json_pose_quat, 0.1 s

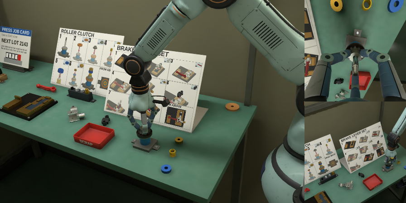R 495 137 82, 1 0 -100, 22 97 0, 27, tips 0 -21 147, 19 11 147, -19 11 147. Base. Camera -124 800 714, 56 -65 -50, -78 -62 -7
{"arm": {"position": [0.495, 0.137, 0.082], "rotation": [0.002, 0.112, 0.994, 0.001], "gripper": 0.027, "thumb": [0.000, -0.021, 0.147], "index": [0.019, 0.011, 0.147], "middle": [-0.019, 0.011, 0.147]}, "base": [0.000, 0.000, 0.000]}

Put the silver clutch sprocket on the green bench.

{"arm": {"gripper": 0.010, "thumb": [0.000, -0.012, 0.144], "index": [0.009, 0.005, 0.143], "middle": [-0.010, 0.006, 0.143]}}
